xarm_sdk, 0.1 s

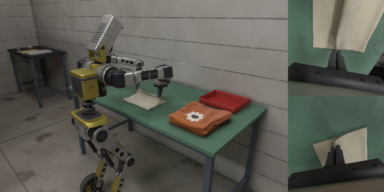R 478 -123 873, -19 -1 -98, -98 -2 19, 4. L 473 140 873, -20 -1 -98, -98 -2 20, 2. Base. Camera -664 -1265 1506, 61 71 -36, 75 -66 -2
right.set_servo_cartesian([478.3, -122.7, 873.4, 168.8, 0.0, -88.6])
right.set_gripper_position(29)
left.set_servo_cartesian([472.5, 140.0, 872.9, 168.4, -0.2, -88.7])
left.set_gripper_position(18)
base.move(0.0, 0.0, 0.0)

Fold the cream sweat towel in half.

right.set_servo_cartesian([497.2, -121.5, 858.9, 168.3, -0.2, -88.6])
right.set_gripper_position(0)
left.set_servo_cartesian([491.9, 141.6, 857.8, 168.1, -0.5, -88.6])
left.set_gripper_position(0)
